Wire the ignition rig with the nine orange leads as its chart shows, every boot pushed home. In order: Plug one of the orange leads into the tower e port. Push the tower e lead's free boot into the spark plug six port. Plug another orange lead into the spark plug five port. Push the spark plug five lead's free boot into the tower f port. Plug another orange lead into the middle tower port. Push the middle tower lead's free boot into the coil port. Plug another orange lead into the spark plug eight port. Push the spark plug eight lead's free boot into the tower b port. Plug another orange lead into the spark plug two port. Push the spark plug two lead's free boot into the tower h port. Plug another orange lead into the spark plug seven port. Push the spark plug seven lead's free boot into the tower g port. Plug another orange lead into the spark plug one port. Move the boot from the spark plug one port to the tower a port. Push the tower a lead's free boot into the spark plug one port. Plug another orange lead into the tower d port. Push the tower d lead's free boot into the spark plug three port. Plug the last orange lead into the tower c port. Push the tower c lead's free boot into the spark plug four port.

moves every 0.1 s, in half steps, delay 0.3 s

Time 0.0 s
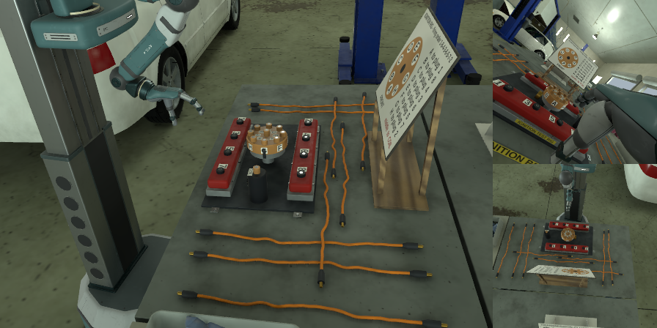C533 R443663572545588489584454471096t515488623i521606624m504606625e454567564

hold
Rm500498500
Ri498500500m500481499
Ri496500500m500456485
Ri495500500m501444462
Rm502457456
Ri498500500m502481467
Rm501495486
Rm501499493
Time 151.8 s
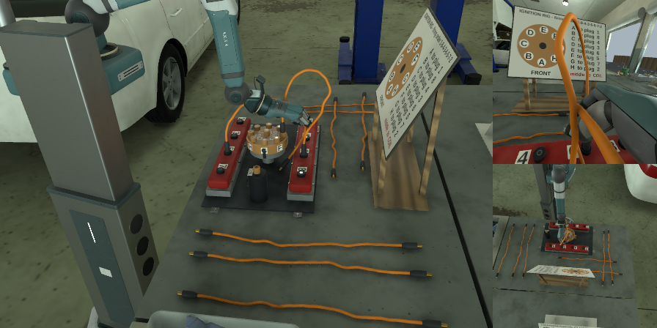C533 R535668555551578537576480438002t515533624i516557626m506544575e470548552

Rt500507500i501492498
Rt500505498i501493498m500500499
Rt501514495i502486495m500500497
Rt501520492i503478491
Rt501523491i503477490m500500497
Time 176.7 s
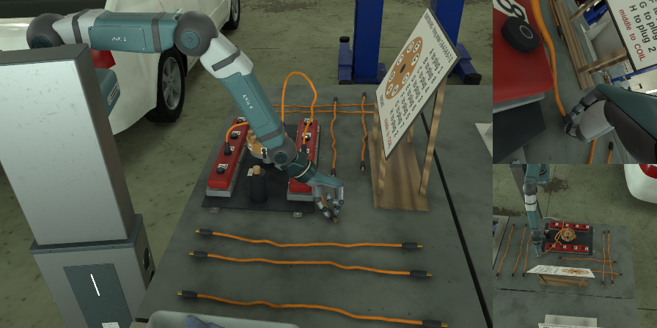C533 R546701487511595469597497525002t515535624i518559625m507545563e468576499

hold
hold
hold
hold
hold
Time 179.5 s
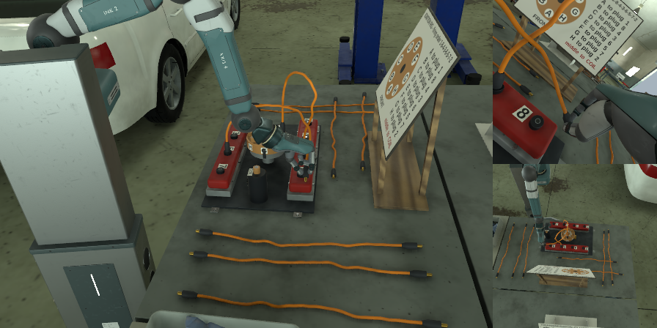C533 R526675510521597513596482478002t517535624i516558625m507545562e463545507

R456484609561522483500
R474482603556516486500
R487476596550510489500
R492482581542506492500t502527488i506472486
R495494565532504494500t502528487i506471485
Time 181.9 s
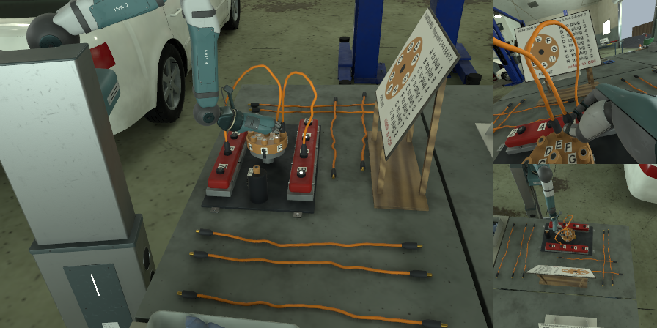C533 R512667550545559567583500445003t516534624i516559625m506545563e463551529

R500506500
hold
R500504500
R500506500
R500508500
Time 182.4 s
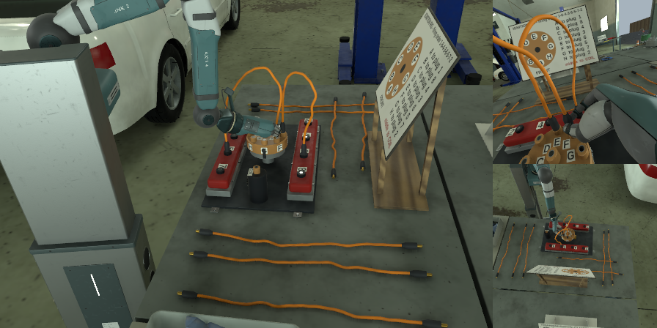C533 R512669550545558568582502443003t516534624i516559625m506545563e463552529

R497508500t500516495i503482493
R497510500t500520493i504479491
Rt500523491i505476489
Rt500525490i505473487
Rt500528487i505470484
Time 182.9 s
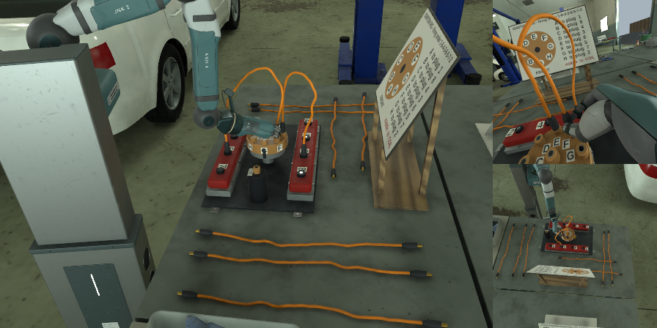C533 R512670550545558568582502443003t517535624i516559625m506545563e464553529

Rt500529486i506469483
hold
hold
R499504501
R499500501
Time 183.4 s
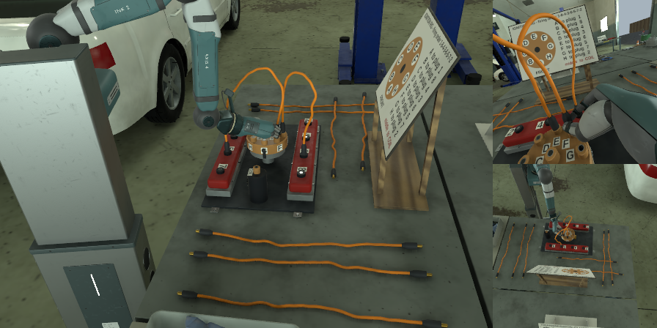C533 R512670550545558568582502443001t518536623i517559625m506545563e464554529

R500496500
R500492500
R500490500t500526489i505471485
R500488500t500519493i503478490m500500499
R500492500t501511496i502485494
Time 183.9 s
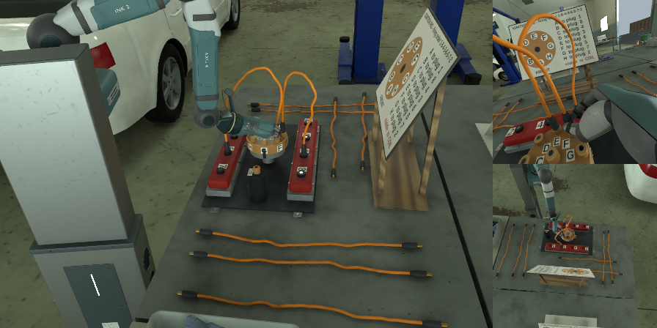C533 R512669550545558568582502443002t516535623i517559625m506545563e463553529

hold
Rt505512497
Rt506513497m500500501
hold
hold
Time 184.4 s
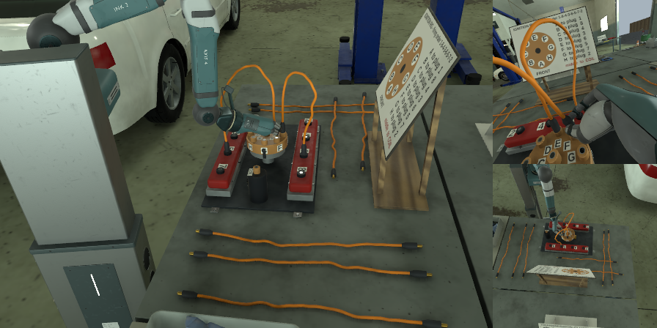C533 R512668550545558568582503443003t512534623i517558625m506545562e463551529

Rt502515495i502487495
hold
hold
hold
hold
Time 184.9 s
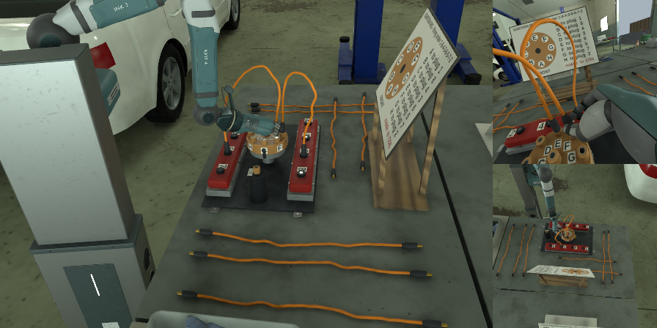C533 R512668550545558568582503443003t515533624i516558625m506545563e463551529

hold
hold
hold
hold
hold
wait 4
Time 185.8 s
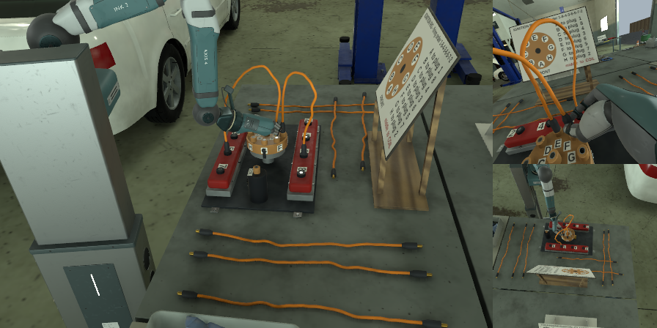C533 R512668550545558568582502443003t515534624i516558625m506545563e463551529

R499502501504502498500
R499504501510504498500
R499506501
R500506500504502498500
R500506500
R499506499t503514495
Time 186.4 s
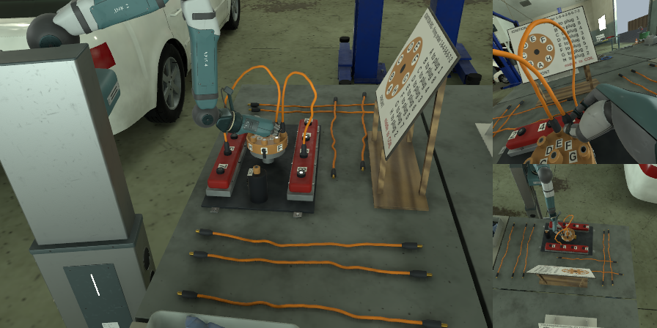C533 R512668550547555569581504442003t515534624i516558625m506545563e463553529

R499504499
R500504500
R500506500
R500506500
R499508499t501515495i502484494
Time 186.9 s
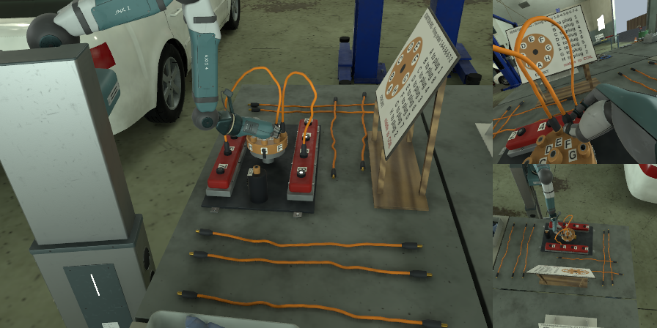C533 R512670550547554570581504442003t516534624i516559625m506545563e464554529

Rt501518493i503481492
R499508501t501521492i504478491
Rt501524490i505475489
Rt501526488i506472486
Rt500529487i505469484
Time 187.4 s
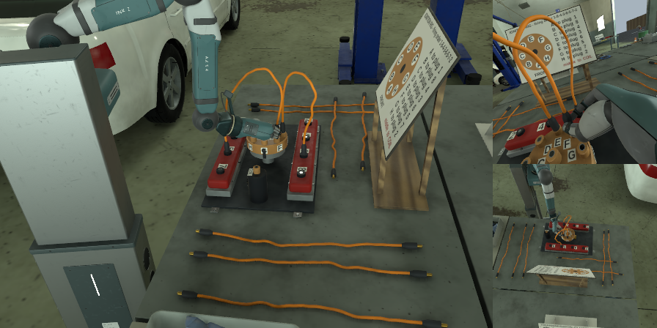C533 R512670550548554570581504442002t518535624i516559625m506545563e464555529

hold
hold
hold
R499502501
R499498501
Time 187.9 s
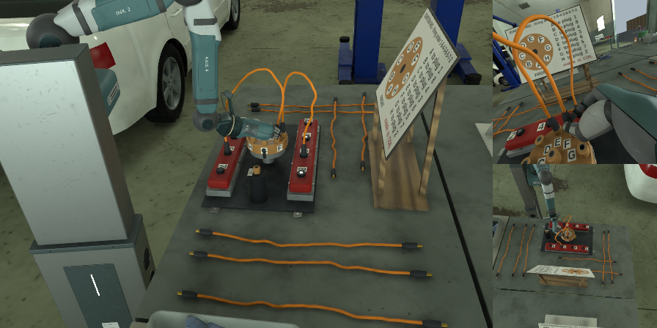C533 R512670550548554570581504442001t518536623i516559625m506545563e464555529

R500494503
R500492503
R500490500t501522491i505475488
R499488499t499515495i503482493m500500499
Rt499511496i503485494
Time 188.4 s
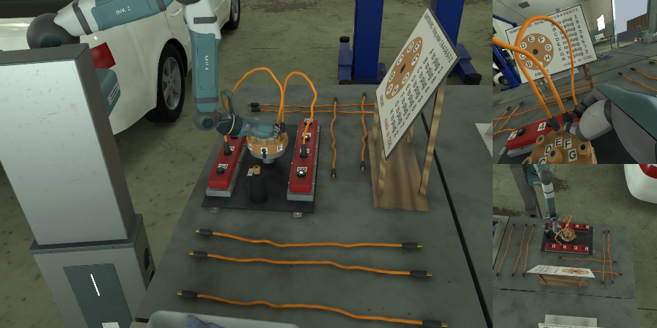C533 R512669550547554570581504442001t517536623i516559625m506545563e464554529

Ri503485495
Rt500513496
hold
hold
hold
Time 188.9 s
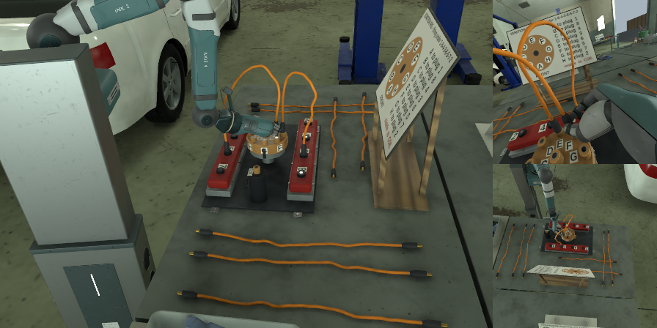C533 R512668550547554570581504442003t515534624i517559625m506545562e463552529

hold
Rt503513495m500500501
hold
hold
hold
hold
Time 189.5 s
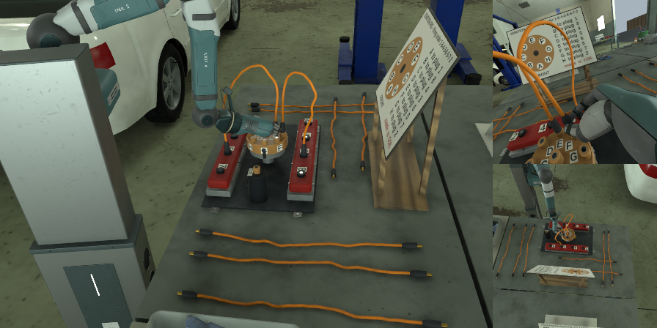C533 R512668550547554570581504442003t514534624i517558625m506545562e463552529

hold
hold
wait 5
Rt503513496
hold
R500504500506502500500
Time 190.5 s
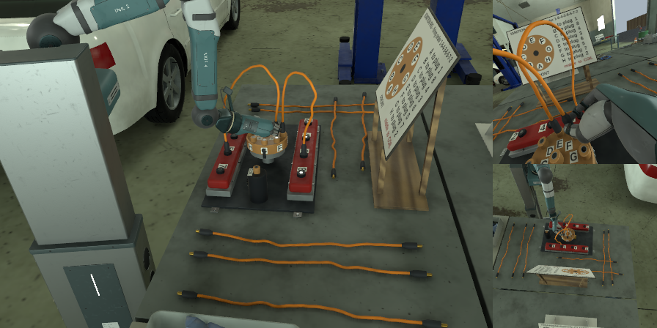C533 R512668550547554570581504442003t515534623i517558625m506545563e463552529

R500508497511506499500
R500508497
R500506497504502498500
R499506499
R500506500
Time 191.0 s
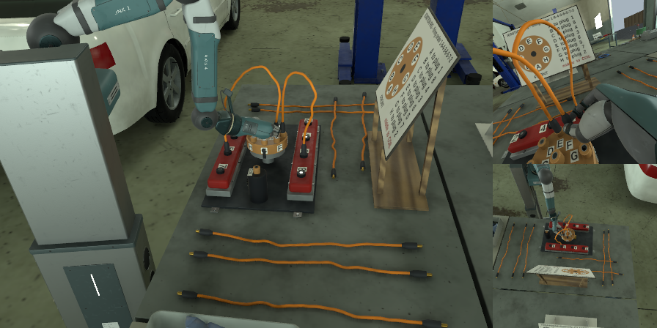C533 R512669550549551571580507440003t516534624i517558625m506545563e464554529

R500504500
hold
R500504500
hold
R500506500t502515495i501484493
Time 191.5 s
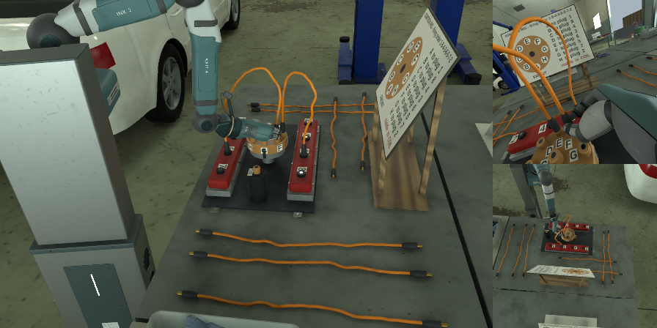C533 R512670550550550571579507440003t516534624i517558625m506545563e464556529

R500508500t502518494i502481492
Rt502521492i503478490
R499506501t502524491i505476489
Rt501527489i504472486
Rt501530486i502469483
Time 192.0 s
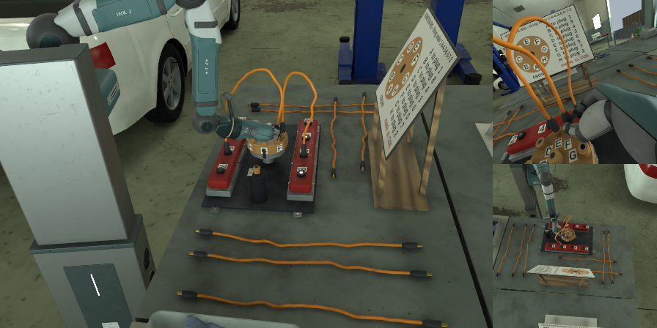C533 R512670549550550571579507440002t518535624i516558625m506545563e465557529

Rt501529487
Ri506470484
hold
hold
R497508503t500527488i506472485
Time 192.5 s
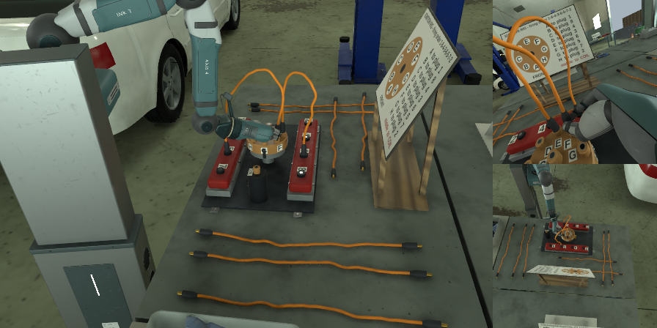C533 R512670550550550571579507440001t519536624i516558625m506545563e465557529

R496510504
R496512504t499525489i505473487
R496514504
R496518504
R497520503
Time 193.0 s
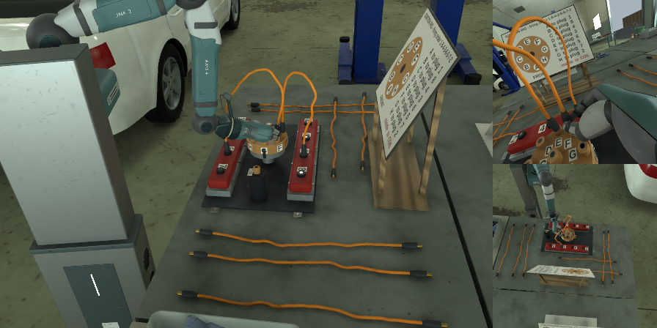C533 R512671550550549571580506440001t519536624i516558625m506545563e465558529

R496522504
R497524506t499525489i504474488
R497526506
R497526506
R496524507t495522490
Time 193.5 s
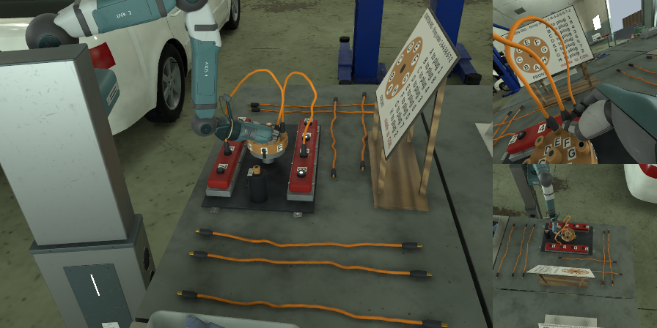C533 R512671549550548571580506440001t521536623i517558625m506545563e465559529

hold
hold
Rt495513495i504480490
R501500501499500501500t495513495i504480490
Rt491490505i499504502m500498509
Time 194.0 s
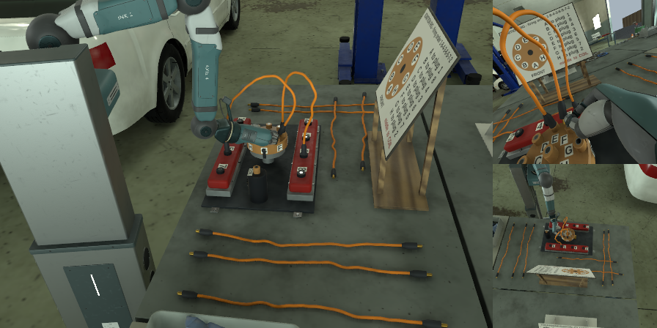C533 R511674550550550571580507440000t524547619i517551623m506545563e465561529

Rt491493504i499502502m500498512
R500500500t492495504i500500502
Rt494500502i500498501
R500500500t498503500i500498500
R500500500t500514495i502488495m500500498
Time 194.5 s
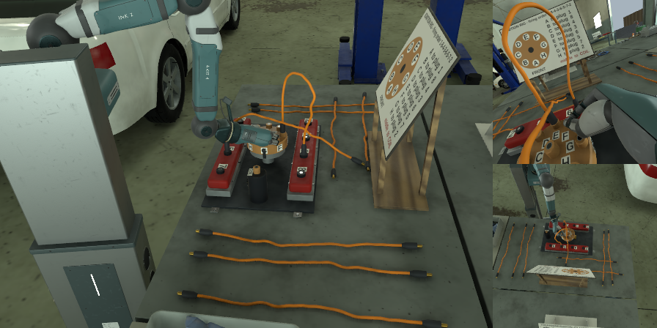C533 R511675550549550571580507440000t517540624i516553625m506543573e465561530

Rt501524490i504478490m500500497
Rt502529486i506471485m500500497
Ri506472485m500500497
Rt501522489i504477489m500500497
Rt500514493i503486493m500500497
R501496501t499505497i501494498m500500497
R501492501t499500498i500499499m500500497
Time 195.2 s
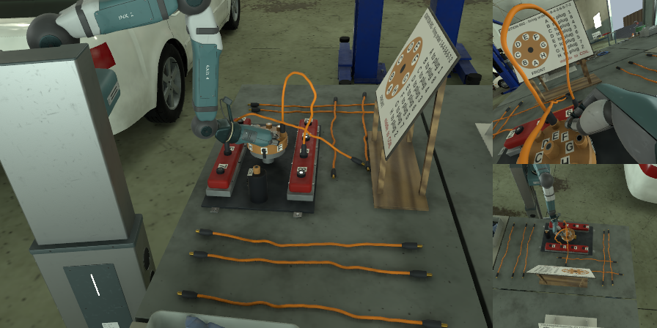C533 R511675550549550571580507440000t516542624i517551625m506543571e465561530

R501490501m500500497
R500492500m500501498
R500492497i500499500m500501500
Rm500500501
R500496500m500500502
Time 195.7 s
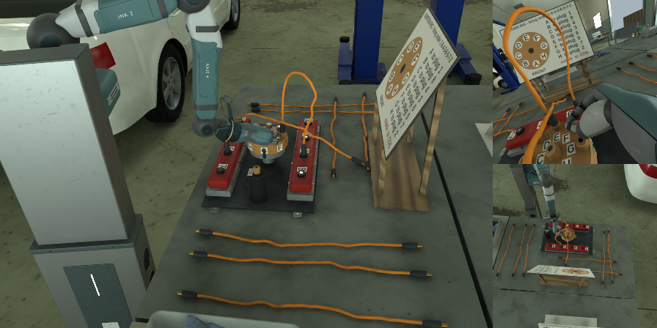C533 R511673550549550571580507440000t516540623i518552625m507544566e465559530

Rt499497501i499501500m500499508
hold
hold
Rt500500501
Ri500499500
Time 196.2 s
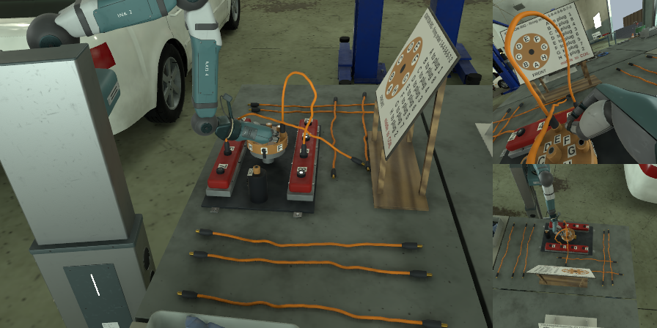C533 R511672550549550571580507440000t515539623i517553626m507543571e465558529

Rt500498500i500499500
Rt501509496i502488495m500500499
Rt502520491i504478490m500500497
Rt503526488i505474486
Rt502517493i503483492m500500497
Rt502509496i502491496m500500497
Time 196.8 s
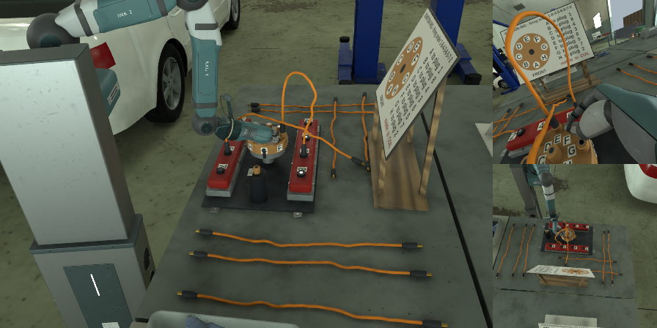C533 R511672550549550571580507440000t515539623i517549625m506543573e465558529

R497492497t502506497i502495497m500500498
R494482492500502500500t501496499i500506500m500500501
R485474478499504504500t500487501i498517502m500500504
R474474460495506509500t500485502i498519502m500500505
R457474443491508513500i498514502
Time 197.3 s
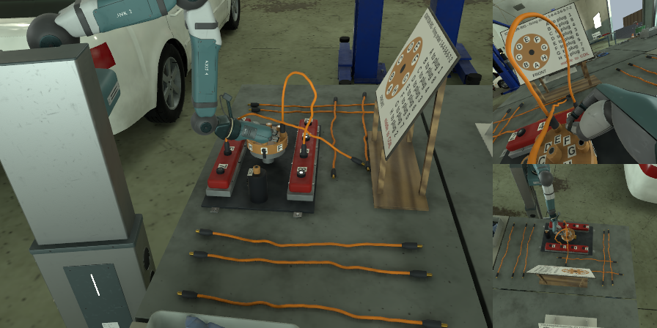C533 R511670549549550571579507440000t515539622i518550624m507543569e464557529

R444474431487508518500t500495501i499506500
R432458438482502529500i499501499
R421436456474494541500
R419418489471480547500t500501500i499500500
R423408520471468550500
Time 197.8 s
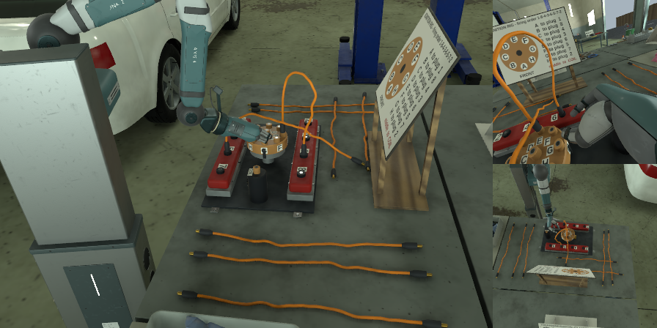C533 R499663535544564563575512435015t515525624i516568626m507543574e460541521

R430408545471458550500
R437414559473452548500
R437432564474446544500t500501500
R433454566475442540500
R431474565478440534500
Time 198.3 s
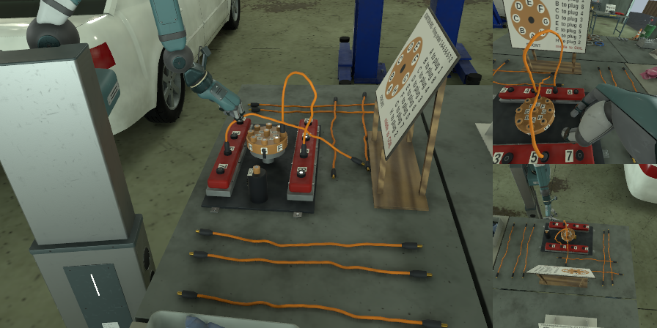C533 R478642539497587549582530451015t515526624i515568626m507543574e430505520

R431486562480442528500
R436492556486448522500
R443494548487454518500
R454494539489462515500
R466494532492472512500
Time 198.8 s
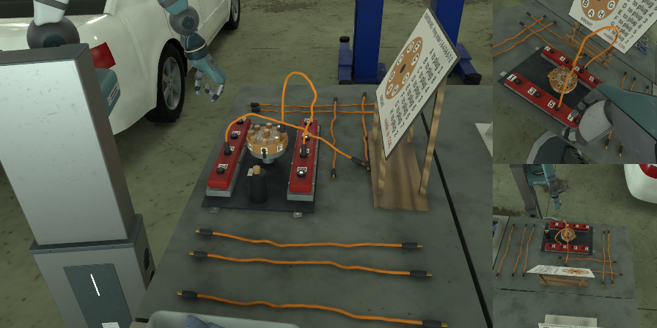C533 R461636551458588522587546484014t515527624i515568626m507543574e418499524

R478496521496484507500
R491498510497492503500
hold
R500500503500500500500
hold
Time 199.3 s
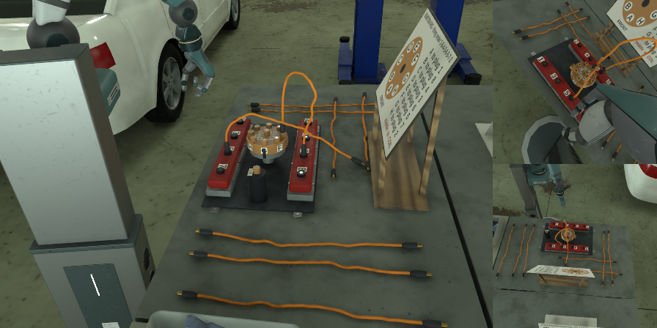C533 R452634557446584504584554502014t515527624i515568626m507543574e416499528

hold
B500500497
B500500489
B500500477
R501500499 B500500465
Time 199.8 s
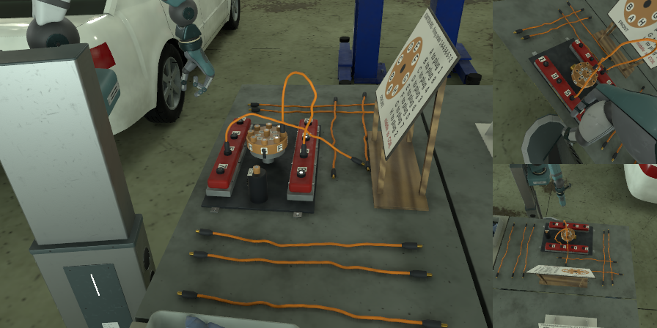C533 R452634558446584504584554503014t515527624i515568626m507543574e416499529

B500500454
B500500444
B500500436
R501500499 B500500429
B500500424
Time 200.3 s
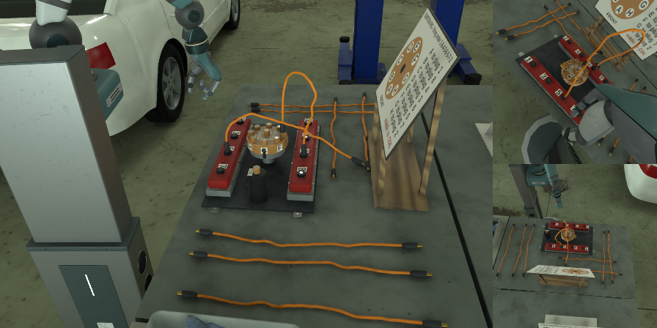C533 R459634548447584511584554491014t515527624i515568626m507543574e420499524

B500500420
B500500418
B500500418
B500500420
B500500423
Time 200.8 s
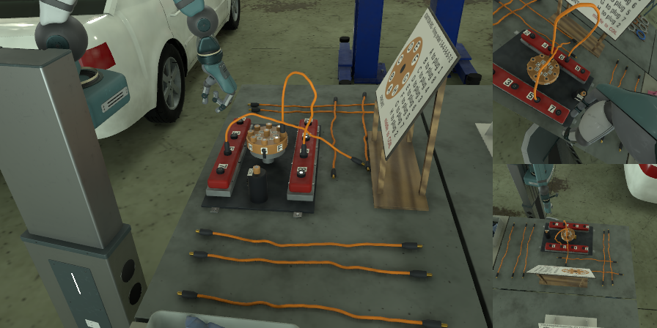C533 R471634525452584525578554469014t515527624i515568626m507543574e426499513

B500500428
B500500434
B500500442
B500500452
B500500463
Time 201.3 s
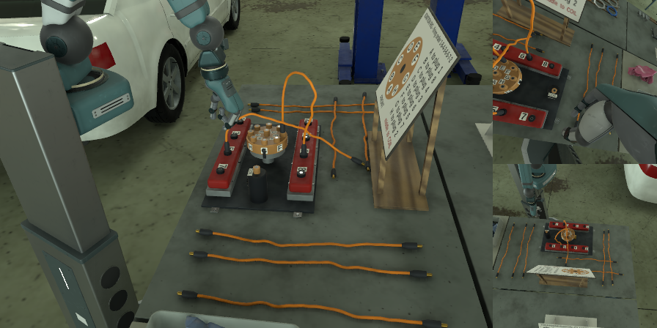C533 R476634502460584536568554450014t515527624i515568626m507543574e429499503

R499500501 B500500474
B500500486
R500498503 B496500496
B485500501
B470500501
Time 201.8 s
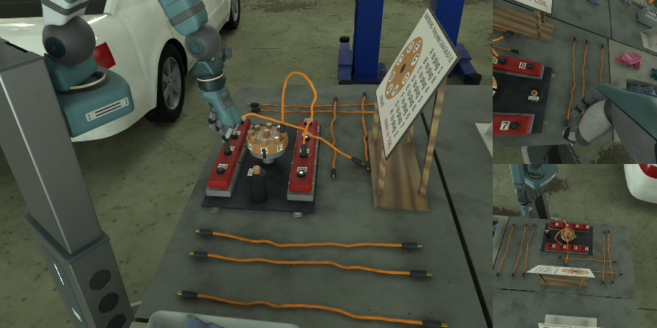C533 R476634489465584541560554441014t515527624i515568626m507543574e430499495

B456500501
B446500501
B441500501
B443500500
B450500500
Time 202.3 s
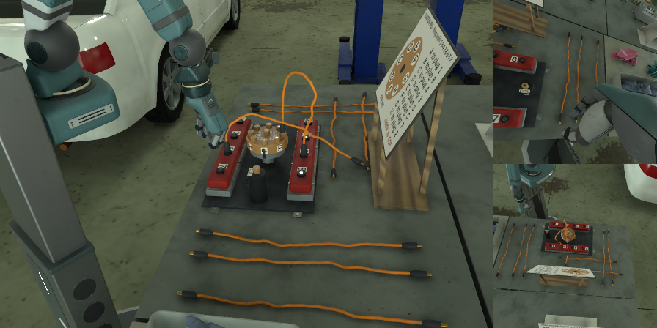C533 R464634478465584541560554441014t515527624i515568626m507543574e418499483

B462500500
R503502503 B478500500
B492500497
B500500485
B501500468
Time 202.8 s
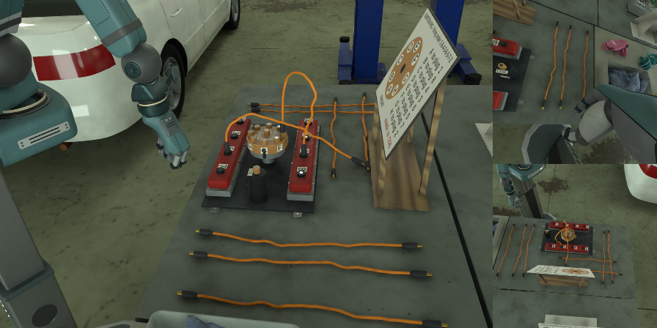C533 R447634461466584541560554441014t515527624i515568626m507543574e402499468

B500500451
R497498495 B500500439
B500500432
B500500430
B500500435
